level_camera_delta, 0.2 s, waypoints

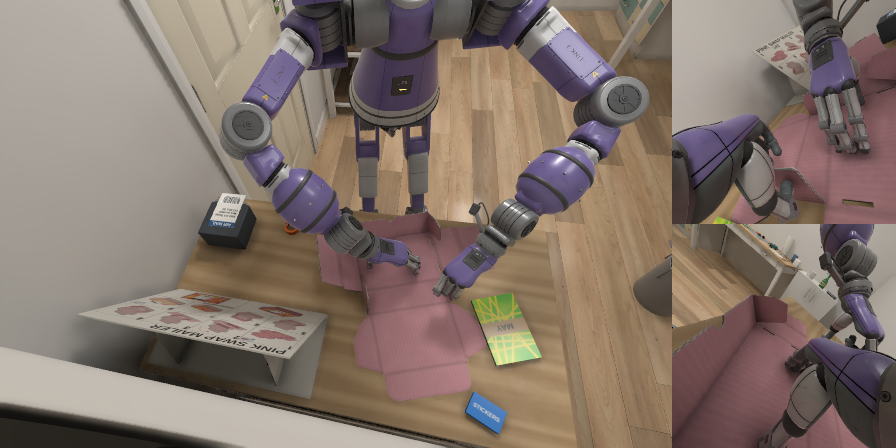R 66 812 373, 2 100 -2, 100 -2 0, 96, tips 16 -9 122, 21 106 124, 4 106 125, -12 107 121. L 187 781 290, -22 96 -19, 74 29 61, 24, tips 15 -19 107, 16 -73 108, 6 -44 75, -10 -40 66. Base. Camera 828, -8 84 53, 100 10 0

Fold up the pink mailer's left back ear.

R495519503503500508489t500501501i500500500m499491504r500500500 L468510494498499504498t500498499i500500500m500501500r500500500 B500500500
